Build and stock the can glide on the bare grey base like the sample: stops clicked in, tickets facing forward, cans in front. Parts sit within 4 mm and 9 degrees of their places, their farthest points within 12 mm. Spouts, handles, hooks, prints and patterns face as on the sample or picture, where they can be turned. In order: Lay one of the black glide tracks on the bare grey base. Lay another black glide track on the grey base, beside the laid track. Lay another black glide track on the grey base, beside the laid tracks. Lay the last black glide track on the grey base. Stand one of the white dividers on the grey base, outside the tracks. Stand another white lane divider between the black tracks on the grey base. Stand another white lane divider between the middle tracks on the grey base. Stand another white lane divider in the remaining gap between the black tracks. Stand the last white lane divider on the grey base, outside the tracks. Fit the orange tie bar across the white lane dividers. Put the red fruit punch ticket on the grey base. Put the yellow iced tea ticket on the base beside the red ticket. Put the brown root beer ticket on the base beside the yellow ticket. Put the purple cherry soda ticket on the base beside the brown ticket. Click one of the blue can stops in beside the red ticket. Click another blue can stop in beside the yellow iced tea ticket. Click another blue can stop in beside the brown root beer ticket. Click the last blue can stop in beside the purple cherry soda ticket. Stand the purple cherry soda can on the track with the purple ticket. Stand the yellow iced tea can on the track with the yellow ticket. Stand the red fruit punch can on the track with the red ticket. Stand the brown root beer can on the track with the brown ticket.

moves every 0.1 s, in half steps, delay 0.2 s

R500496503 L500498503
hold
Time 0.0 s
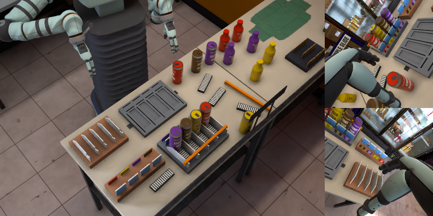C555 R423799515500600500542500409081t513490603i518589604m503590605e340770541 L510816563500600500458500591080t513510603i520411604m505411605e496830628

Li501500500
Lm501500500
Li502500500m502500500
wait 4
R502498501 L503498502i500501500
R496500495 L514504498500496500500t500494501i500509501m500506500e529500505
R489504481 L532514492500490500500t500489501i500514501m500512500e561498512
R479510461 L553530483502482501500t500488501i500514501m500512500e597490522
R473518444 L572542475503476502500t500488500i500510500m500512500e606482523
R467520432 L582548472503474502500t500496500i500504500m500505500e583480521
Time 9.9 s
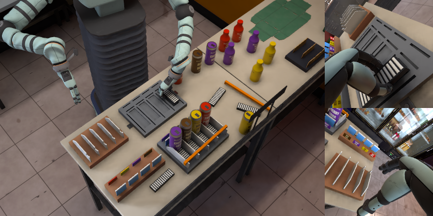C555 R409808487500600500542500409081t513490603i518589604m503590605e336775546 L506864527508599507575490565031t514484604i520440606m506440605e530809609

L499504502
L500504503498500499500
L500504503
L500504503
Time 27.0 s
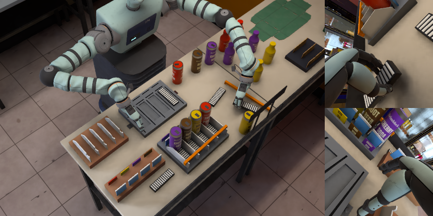C555 R469856479500600500565500424081t513490603i518589604m503590605e380806510 L592863511516598492545500589031t513484604i520441605m506441606e579811605

L392474513500510503500
L390476512499512502500e492468497
L390476512500512500500e486464489
L392476513502512501500e481464483
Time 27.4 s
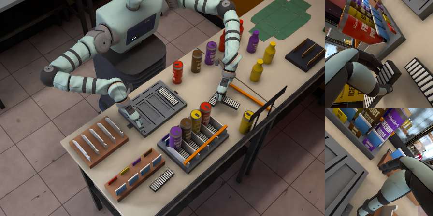C555 R469857479500600500565500424081t513490603i518589604m503590605e380807510 L569857513515598491552500585031t513484604i520441605m506441606e580803609

L392476513500512503500
L392476513500512503500
L392476513500512500500
L393478514500512500500
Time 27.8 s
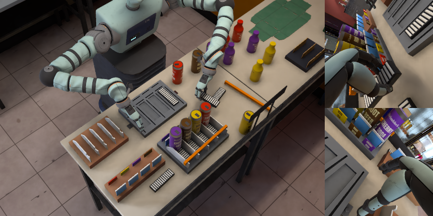C555 R469857479500600500565500424081t513490603i518589604m503590605e380807510 L545853515514598490559500580031t513484604i520441605m506441606e576794606

L393482514499512502500
L392490513499512502500e456476461
L392500513500510500500
L396514514500510500500
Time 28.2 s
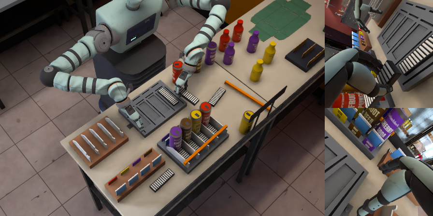C555 R469857479500600500565500424081t513490603i518589604m503590605e380807510 L521849518513598488566500575031t513484604i520441605m506441606e569787600

L405530512502512501500
L430546509499510502500
L457556507499508502500
L480548507499506502500
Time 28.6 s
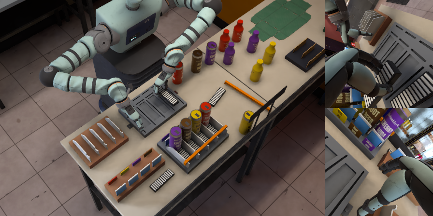C555 R469857479500600500565500424081t513490603i518589604m503590605e380807510 L500851520513598488572499570031t513484604i520441605m506441606e558784590

L494532505
L498516503500502500500
L500502503
hold
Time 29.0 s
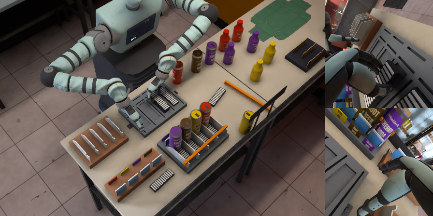C555 R469857479500600500565500424081t513490603i518589604m503590605e380807510 L492863520511599487575500566031t513484604i520441605m506441606e555790586

hold
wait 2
L500496503
L502496501
hold
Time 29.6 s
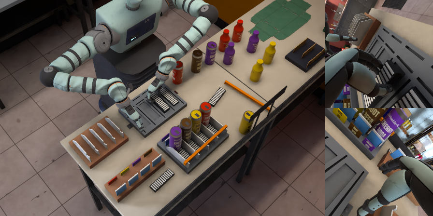C555 R469857479500600500565500424081t513490603i518589604m503590605e380807510 L492864520511599487576500565031t513484604i520441605m506441606e555791585

hold
hold
L499498504495500496500e491488498
L495504506489500489500e484484495
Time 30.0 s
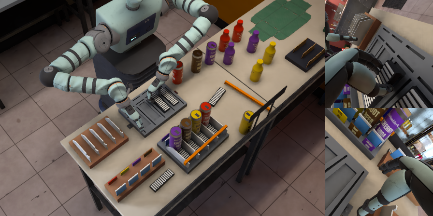C555 R469857479500600500565500424081t513490603i518589604m503590605e380807510 L492864520511599487576500565031t513484604i520441605m506441606e555791585

L494506505485500486500e483492492
L495504504
L498506503
L500506503
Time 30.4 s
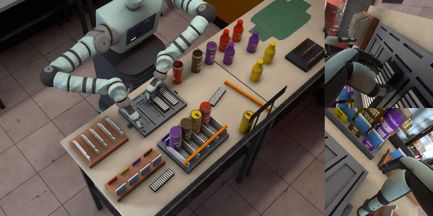C555 R469857479500600500565500424081t513490603i518589604m503590605e380807510 L491865520518596480576500565031t513484604i520441605m506441606e553788585

L500504503
L500502503
L500504503
hold
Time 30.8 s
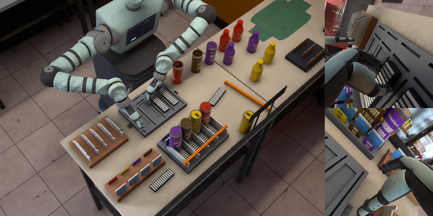C555 R469857479500600500565500424081t513490603i518589604m503590605e380807510 L491867520518596480576500565031t513484604i520441605m506441606e552789584

hold
L500498503500500500500
hold
hold
hold
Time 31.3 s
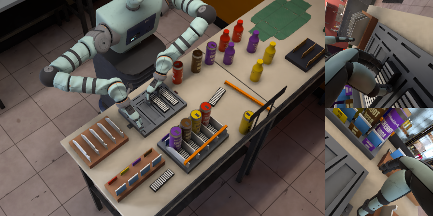C555 R469857479500600500565500424081t513490603i518589604m503590605e380807510 L491867520517596480576500565031t513485604i520441605m506441606e553790584

hold
L500496503
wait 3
Lt501491499i499504500m500505499
Lt500498500i500501500m500501500
Lt500501500i500499500m500499500
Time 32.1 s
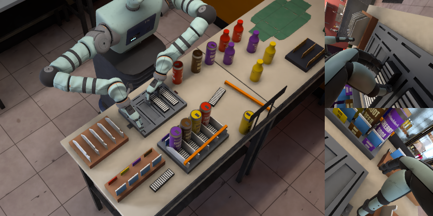C555 R469857479500600500565500424081t513490603i518589604m503590605e380807510 L491867520518596480576500565031t513485604i520441605m506441606e553790584

Lt500501500i500498500m500499500
Lt500502500i500498500m500498500
L499498504t500502500i500497500m500497500
Lt500506500i500492500m500491499
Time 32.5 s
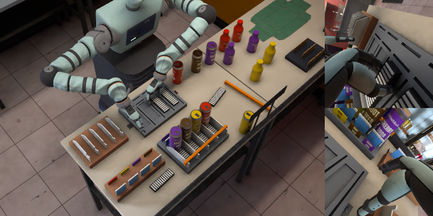C555 R469857479500600500565500424081t513490603i518589604m503590605e380807510 L491867520518596480576500565034t513487605i520440605m506440606e553790584

Lt500504500i500491500m500493499
Lt500501500i500491500
Li500496500
Li500499500
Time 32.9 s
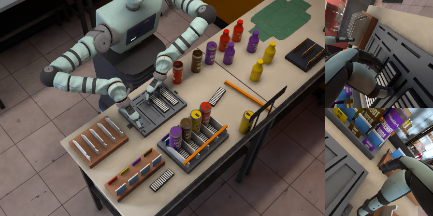C555 R469857479500600500565500424081t513490603i518589604m503590605e380807510 L491867520518596480576500565045t513491605i520433605m506433606e553790584

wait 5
Ri501500500 Li499500500
Ri502500500m501500500
Rm502500500
hold
Li501500500
hold
hold
Rt500501500i500496501m500498500 L500486503
R502496504t500507501i500490501m500493500 L502468504
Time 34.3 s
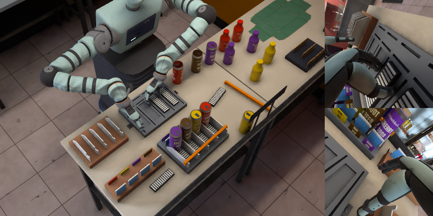C555 R469857479500600500565500424081t513490603i520589604m505590605e380807510 L491867520518596480576500565046t513490605i520431605m506431605e553790584

R515496509t500512501i500486501m500488500 L506440512502500501500
R534498518500498500500t500515501i500488500m500488500 L513418523505500504500
R560500531503496502500t500512500i500496500m500488500 L525416539508500506500
R587498541505494506500t500505500i500496500m500495500 L537422556510500507500
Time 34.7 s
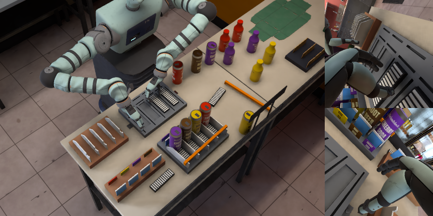C555 R470856480500600500565500424073t513496604i520579606m505583605e381809509 L492860521517596480576500565046t513490605i520431605m506431605e553784587

R601498545508494509500t500503500m500495500 L548434569508500506500
R603498546508494509500t500504500i500498500m500499500 L552446577508500506500
R601498550506494505500t500502500m500498500 L553458581510500507500
R598498550503494500500t500503500i500499500m500498500 L554466584510500507500
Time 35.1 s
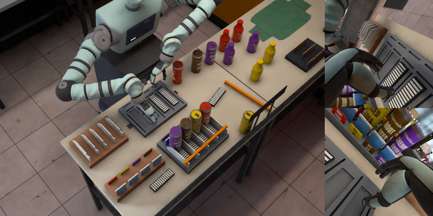C555 R487857487496600505568506427054t513506605i520572606m505573605e399821499 L499843532513598485575500566046t513490605i520431605m506431605e562774600

R597500552500492497500t500499500m500499500 L554470587508500506500
R597500552495492496500t500499500 L557474587508500506500e547512597
R597498552492494494500 L557480587510500507500e542516603
R597500552493494492500 L557484587510500507500
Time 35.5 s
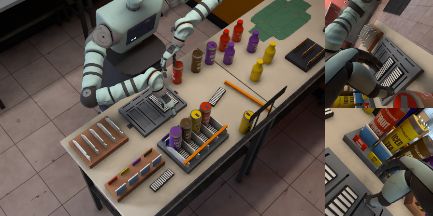C555 R507858497493599507571510430050t513509605i520571606m505571605e424826494 L509836547508599490575500566046t513490605i520431605m506431605e575774620

R597500552495494491500 L555486585511500506500
R595500550493494492500 L552488580511500506500
R593500549495494494500 L538490559
R593500549496494495500 L524492538506500502500
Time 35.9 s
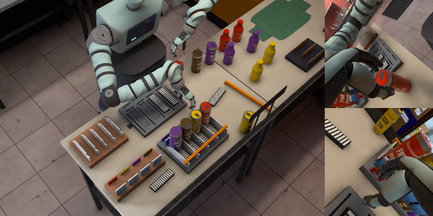C555 R532858509497600502575504434050t513508605i520571606m505571605e447829498 L523832568502600496575501566046t513490605i520431605m506431605e582778643

R595500547499494494500 L509496517
R594502545501494496500 L502498504
R585512540501494498500
R570520534501494498500
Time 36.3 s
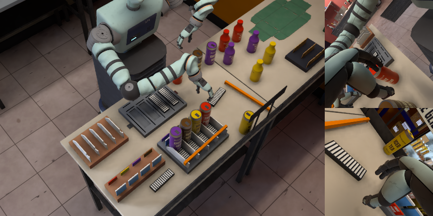C555 R554859520499600499578500437050t513508605i520571606m505571605e467829507 L530831578500600500575500566046t513490605i520431605m506431605e583781655

R540526520
R515528507
R501518498
L496496499
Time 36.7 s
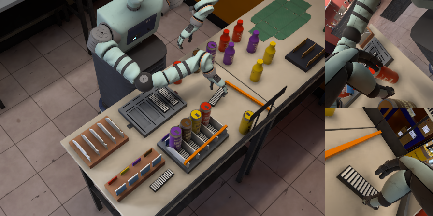C555 R569862527499600500580501440050t513508605i520571606m505571605e480830518 L530831578500600500575500566046t513490605i520431605m506431605e583781655

hold
hold
hold
hold
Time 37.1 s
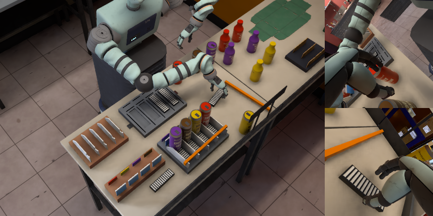C555 R570866528500600500580500440050t513508605i520571606m505571605e480831518 L530831577500600500575500566046t513490605i520431605m506431605e583781655

R494496498 L496498499
L492498497
R494498498
R496498499
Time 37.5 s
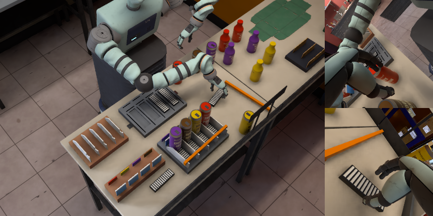C555 R570866527500600500580500440050t513508605i520571606m505571605e480831518 L530831578500600500575500566046t513490605i520431605m506431605e583781655

hold
hold
R496508502
R498520503
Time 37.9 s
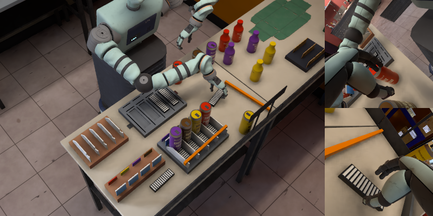C555 R569866527500600500580500440050t513508605i520571606m505571605e480831518 L529831577500600500575500566046t513490605i520431605m506431605e583781654

R499524502
R497522500
R496512502
hold
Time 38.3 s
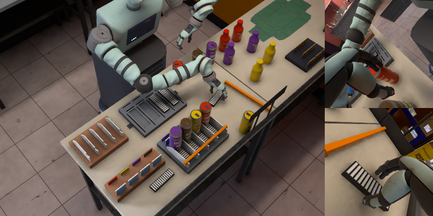C555 R570871527500600500580500440050t513508605i520571606m505571605e479833518 L529831577500600500575500566046t513490605i520431605m506431605e583781654

hold
Rt500503500i500498500m500497500
Rt500505500i500496500m500495500
Ri500496500m500495500
Rt500504500i500496500m500495500
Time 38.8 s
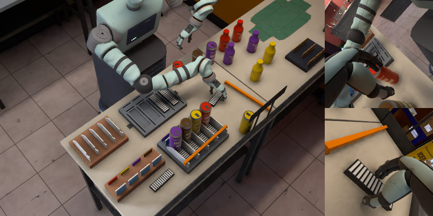C555 R569872528500600500580500440048t513509605i520570606m505569605e479835519 L529831577500600500575500566046t513490605i520431605m506431605e583781654

Rt500504500i500495500m500495500
Rt500504500i500495500m500495500
Rt500504500i500495500m500495500
Rt500504500i500494500m500495500
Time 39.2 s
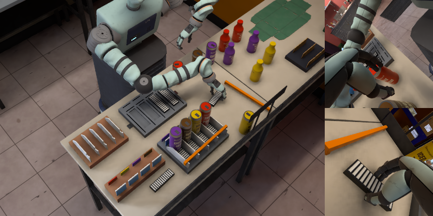C555 R569872528500600500580500440037t513514605i520564606m505563605e479835519 L529831577500600500575500566046t513490605i520431605m506431605e583781654

Rt500499500i500494500m500500499
Rt500503499i500498499m500498499
Rt500510498i500497499m500496499
Rt501516497i500496498m500494498
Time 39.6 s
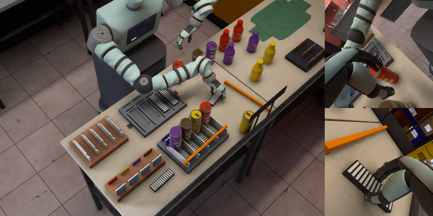C555 R569872528500600500580500440034t513514605i520560606m505561605e479835519 L529831577500600500575500566046t513490605i520431605m506431605e583781654

Rt501515497i499494499m500493498
Ri499493499
hold
hold
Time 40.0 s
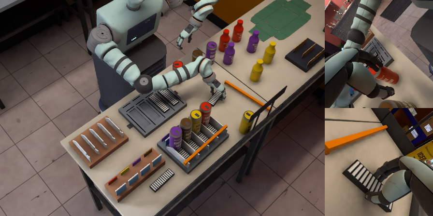C555 R569872528500600500580500440031t513516604i520560605m505560605e479835519 L529831577500600500575500566046t513490605i520431605m506431605e583781654

R496480499501494498500
R490462497501488498500
R466450492500478500500
R441442485500468500500
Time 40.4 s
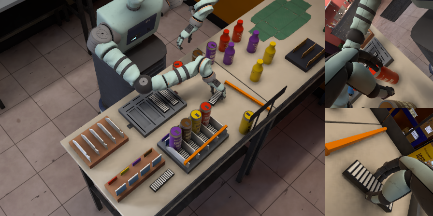C555 R569871528500600501581500442031t513516604i520560606m505560605e479834518 L529831577500600500575500566046t513490605i520431605m506431605e583781654

R422452480500464500500
R411466477500462500500
R407478477500462500500
R405484475502462501500
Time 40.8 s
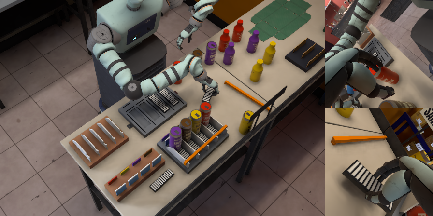C555 R556860524501600500593499464031t513516604i520560606m505560605e468832508 L529831577500600500575500566046t513490605i520431605m506431605e583781654

R405486475500462503500
R407488477500462503500
R407490477502462501500
R405490475502464501500
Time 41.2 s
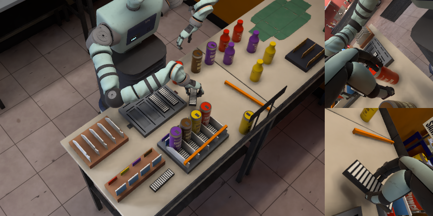C555 R536857519501600500600499492031t513516604i520560606m505560605e447833499 L529831577500600500575500566046t513490605i520431605m506431605e583781655

R405488475502464501500e414502494
R407488477499462502500e419502501
R407490477499462502500
R407492477502462501500
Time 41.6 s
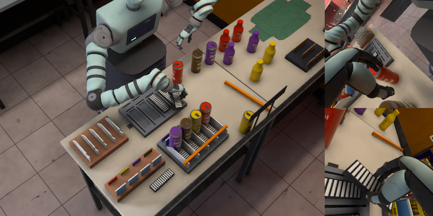C555 R516855513501600500598499520031t513516604i520560606m505560605e427833496 L529831577500600500575500566046t513490605i520431605m506431605e583781655

R407498477502462501500
R410508476500462503500
R422526480500464503500
R438538485502468501500
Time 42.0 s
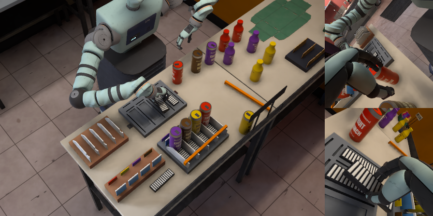C555 R496854508501600500588499547031t513516604i520560606m505560605e408832497 L529831577500600500575500566046t513490605i520431605m506431605e583781654

R463538492500478503500
R484532498499488502500
R497518500500494500500
hold
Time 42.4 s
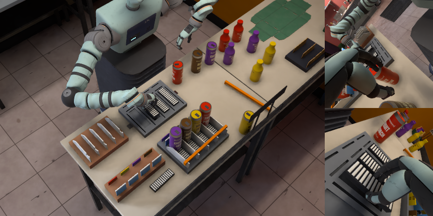C555 R485861505501600500577499563031t513516604i520560606m505560605e399834501 L529831577500600500575500566046t513490605i520431605m506431605e583781654

R499496502499500502500
hold
hold
R500502503
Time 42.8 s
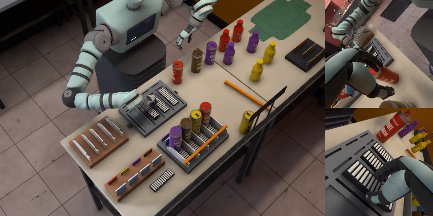C555 R485864504500600500576500565031t513516604i520560606m505560605e399835501 L529831577500600500575500566046t513490605i520431605m506431605e583781654

R502506504500498503500
R502506504
R503504502
R500504503
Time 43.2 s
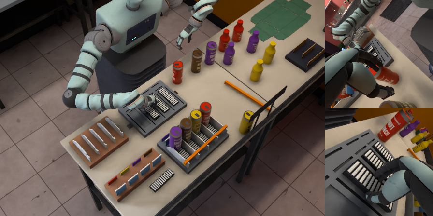C555 R485865505499600500575501566031t513516604i520560606m505560605e400835501 L529831577500600500575500566046t513490605i520431605m506431605e583781654

R498502503
R499500502
R499498502
R499498502
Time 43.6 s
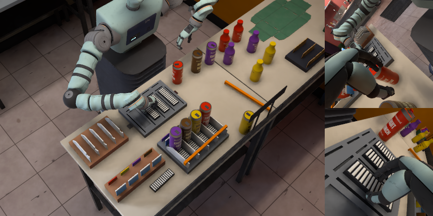C555 R485867505499600500575501566031t513517604i520560606m505560605e400836501 L529831577500600500575500566046t513490605i520431605m506431605e583781654

hold
Rt502514497m500492497
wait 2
R500496503
hold
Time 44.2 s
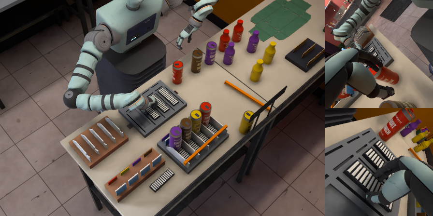C555 R485867505499600500575501566031t513517604i520560606m506560605e400836501 L529831577500600500575500566046t513490605i520431605m506431605e583781654

hold
Rt501513498m499493498
Rt500506499i500497499m500497499
Rt500500499i500501500m501500500
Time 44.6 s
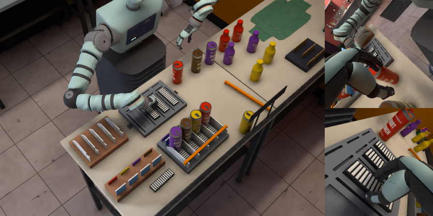C555 R485867505499600500575501566031t514516604i520560606m506560605e400836501 L529831577500600500575500566046t513490605i520431605m506431605e583781654

Rt500499500m500501500
Rt500499500i500502500m500502500
Rt500498500i500502500m500502500
Rt500497500i500504500m500503500
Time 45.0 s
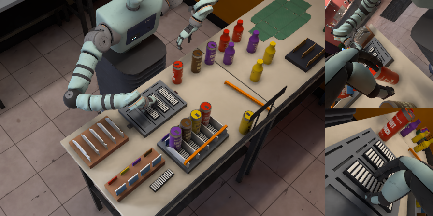C555 R485867505499600500575501566035t514514604i520561606m506561605e400836501 L529831577500600500575500566046t513490605i520431605m506431605e583781654

Rt500495500i500507500m500506500
Rt500497500
Rt499498500i500503500
hold
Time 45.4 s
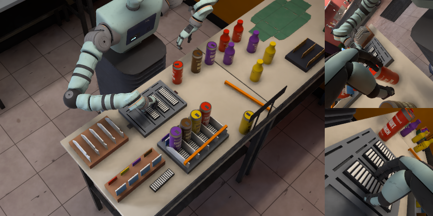C555 R485867505499600500575501566043t513511604i520567606m506566605e400836501 L529831577500600500575500566046t513490605i520431605m506431605e583781654

hold
Rm500501500
R499486502
R500472503
R503450502e512482491
R510430503
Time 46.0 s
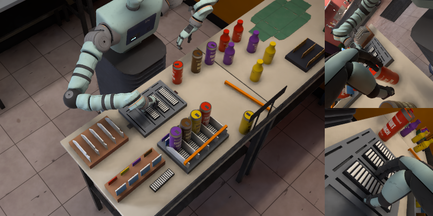C555 R485866505499600500575501566046t513510604i520568606m506569605e400836501 L529831577500600500575500566046t513490605i520431605m506431605e583781654

R525420504
R539420502
R546430503500500497500
R548440504
